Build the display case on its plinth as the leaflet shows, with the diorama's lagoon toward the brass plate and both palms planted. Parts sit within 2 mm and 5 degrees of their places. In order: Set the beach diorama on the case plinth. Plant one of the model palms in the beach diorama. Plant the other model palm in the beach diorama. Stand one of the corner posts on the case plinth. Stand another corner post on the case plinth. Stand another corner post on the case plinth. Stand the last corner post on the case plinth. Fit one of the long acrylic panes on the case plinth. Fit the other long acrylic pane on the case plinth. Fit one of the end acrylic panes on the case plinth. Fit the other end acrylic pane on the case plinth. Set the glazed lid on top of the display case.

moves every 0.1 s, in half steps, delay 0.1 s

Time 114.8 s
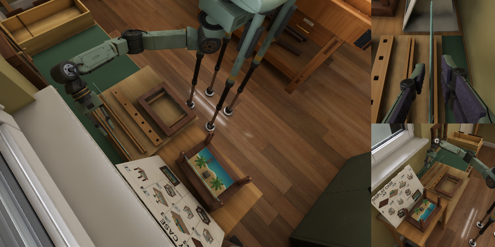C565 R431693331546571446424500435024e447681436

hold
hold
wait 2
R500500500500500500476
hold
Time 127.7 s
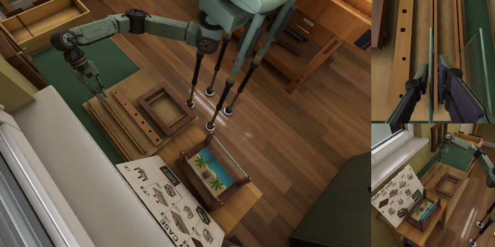C565 R417696371536583458425500434014e448675464

hold
hold
hold
R500486500
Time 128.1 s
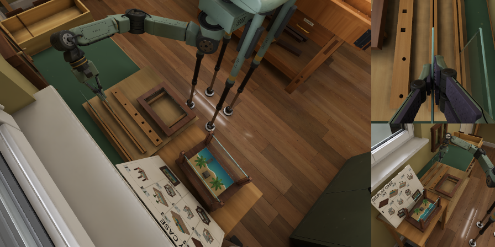C565 R417696371537583458425500434002e448676464

R500462500
R509446495500506500500
R525444486500514500500
R544448475500522500500
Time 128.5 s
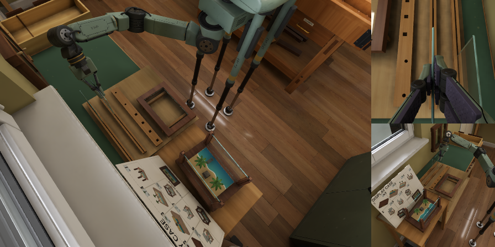C565 R418690371536583457424500436002e448672463

R563452467500530500500
R574452461500536500500
R577452458499538498500
R576452456499538498500
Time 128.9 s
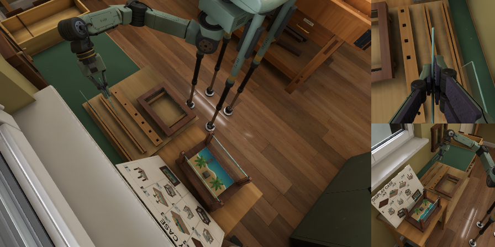C565 R430679364526583451412499453002e450666468

R576454456497538499500
R577452458498538501500
R579452458499536498500
R579452458499536498500
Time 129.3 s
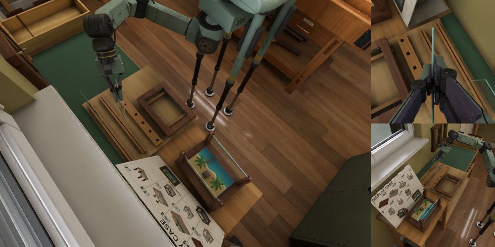C565 R444671356513583446403500475002e452656470

R580452455499538498500
R581452457500538500500e513440456
R583454456500538500500e499470431
R584460454497538499500e492486412
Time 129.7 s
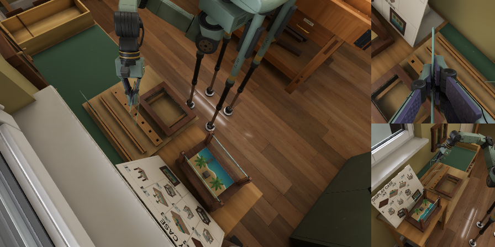C565 R463659346497583444400500506002e456641464

R584466454497538499500e497486400
R586474453500538500500e505484385
R588480453500538500500e514486374
R586488453500538500500e524486372
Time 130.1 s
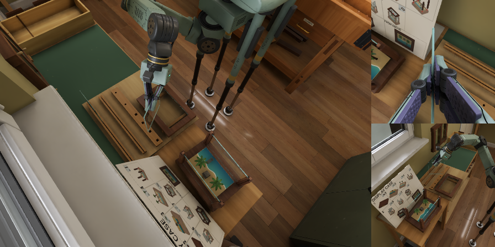C565 R480652336482583447405500533002e455637443

R588494453500538500500e539472382
R590498452500538500500e553470384
R588502454498538501500e563470391
R590506452498536501500
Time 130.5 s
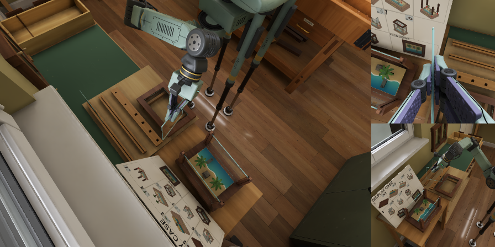C565 R499650326468583454418499557002e463632418

R584508456498534501500
R572506464497528499500e566492418
R552506473499520498500e545512431
R530506482499512498500e528510457
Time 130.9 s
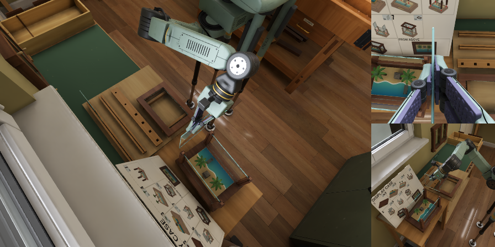C565 R516652317457582463434500576002e479626398

R513502494500506500500e516500484
hold
R500500500
hold
